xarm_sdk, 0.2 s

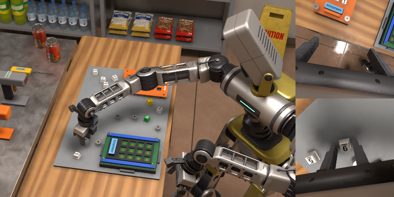R 584 -429 33, 4 -11 -99, -92 -39 0, 34. L 540 64 234, 33 -27 -90, -64 -77 0, 110. Base. Camera 1147 654 1472, -45 -55 -70, -79 61 3
right.set_servo_cartesian([584.1, -429.0, 32.6, 179.8, -6.7, -66.7])
right.set_gripper_position(263)
left.set_servo_cartesian([539.7, 64.4, 234.1, 180.0, -25.5, -39.5])
left.set_gripper_position(850)
base.move(0.0, 0.0, 0.0)

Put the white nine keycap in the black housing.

right.set_servo_cartesian([584.1, -429.1, 31.8, 179.8, -6.7, -66.8])
right.set_gripper_position(0)
left.set_servo_cartesian([539.8, 64.4, 234.0, 180.0, -25.5, -39.5])
base.move(-0.3, 0.0, 0.0)
